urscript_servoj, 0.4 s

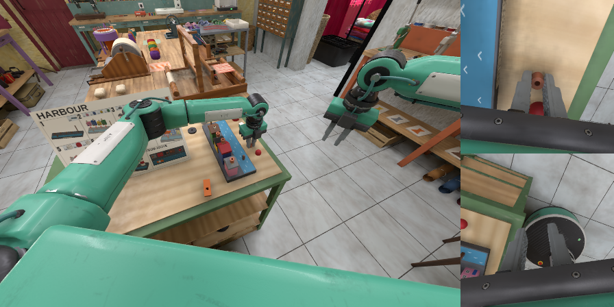R joints 119 53 -113 112 -73 84 83, 531 -268 202, 0 2 -100, -48 -88 -1, 27. L joints 82 11 -92 76 -98 84 97, 643 -18 24, 1 0 -100, 53 -85 1, 15. Torso joints 615. Base. Camera 133 9 552, 64 9 -76, 14 -99 0
servoj([2.0792, 0.9258, -1.9757, 1.9512, -1.2810, 1.4613, 1.4535]) # right
rq_move(193) # right
servoj([1.4329, 0.1967, -1.6012, 1.3244, -1.7029, 1.4740, 1.7002]) # left
rq_move(220) # left
set_torso([0.615])
set_base([0.000, 0.000, 0.0000])

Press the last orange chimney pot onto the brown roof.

servoj([1.4527, 0.2004, -1.5884, 1.3333, -1.6856, 1.4965, 1.7050]) # left
rq_move(255) # left
set_base([0.000, 0.000, -0.0002])
